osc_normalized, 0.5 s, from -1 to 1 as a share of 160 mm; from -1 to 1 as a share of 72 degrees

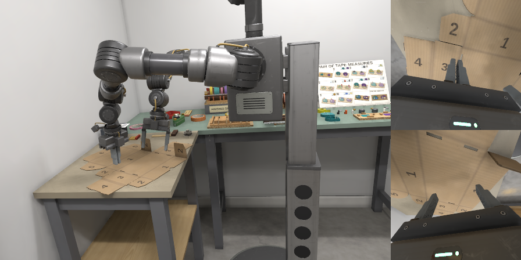R 488 48 954, 12 28 -95, -98 -13 -16, 90. L 606 172 938, 9 -3 -100, -33 -94 0, 4. Base. Camera -28 1085 1365, 28 -91 -30, -96 -27 -10

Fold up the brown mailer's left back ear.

[0.192, 0.116, -0.339, 0.009, 0.110, -0.306, -0.64, 0.399, 0.297, -0.182, 0.024, 0.068, -0.001, 1.00, 0.000, 0.000, 0.000]
